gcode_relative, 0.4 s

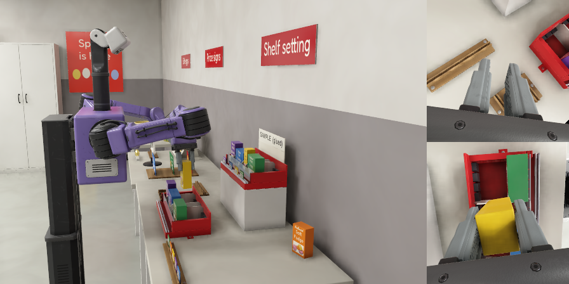R 363 -40 248, 4 -30 -95, -99 -11 0, 40. L 401 432 249, 49 -50 -71, -71 -70 0, 20. Base. Camera 104 -1560 628, 23 96 -18, 97 -24 0

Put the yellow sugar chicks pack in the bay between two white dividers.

T1 G91 G1 X-20.3 Y18.8 Z-54.0 A0.0 B0.0 C-3.5 S33.9
